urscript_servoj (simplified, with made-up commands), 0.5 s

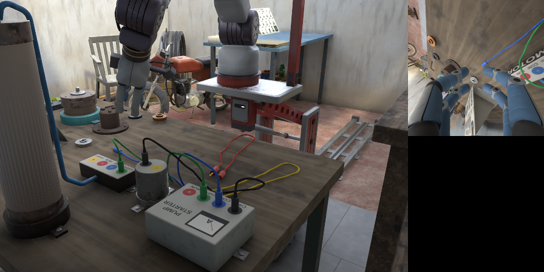R joints -15 45 81 -24 75 -11, 863 57 149, -19 -46 -87, 76 49 -43, 24, tips 19 -20 147, 18 20 147, -18 20 146, -18 -20 147. Torso joints 421. Camera 1406 702 395, -73 -57 -38, -61 80 -1
servoj([-0.2662, 0.7859, 1.4054, -0.4218, 1.3124, -0.1897])
rq_move(207)
set_thumb([0.019, -0.020, 0.147])
set_index([0.018, 0.020, 0.147])
set_middle([-0.018, 0.020, 0.146])
set_ring([-0.018, -0.020, 0.147])
set_torso([0.421])

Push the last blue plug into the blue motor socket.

servoj([-0.1307, 0.7568, 1.5075, -0.2213, 1.0830, -0.0788])
set_index([0.018, 0.020, 0.146])
